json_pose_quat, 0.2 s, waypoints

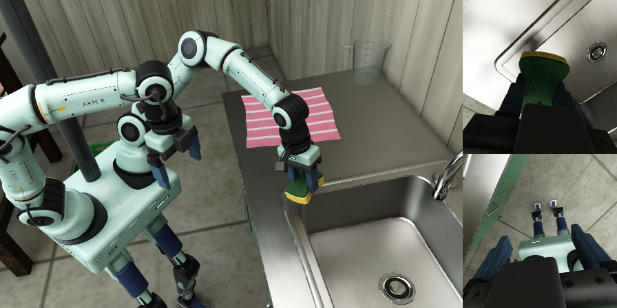R 295 32 1155, 0 0 -100, 0 -100 0, 94. L 486 262 989, 18 0 -98, 98 -9 18, 44. Camera 792 -337 1733, -50 54 -68, 80 59 -12
{"right": {"position": [0.295, 0.032, 1.155], "rotation": [0.000, 1.000, 0.000, 0.000], "gripper": 0.094}, "left": {"position": [0.486, 0.262, 0.989], "rotation": [0.059, 0.735, 0.672, 0.067], "gripper": 0.044}}

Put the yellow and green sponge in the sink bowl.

{"right": {"position": [0.296, 0.031, 1.154]}, "left": {"position": [0.567, 0.265, 0.989], "rotation": [0.107, 0.695, 0.700, 0.124], "gripper": 0.042}}
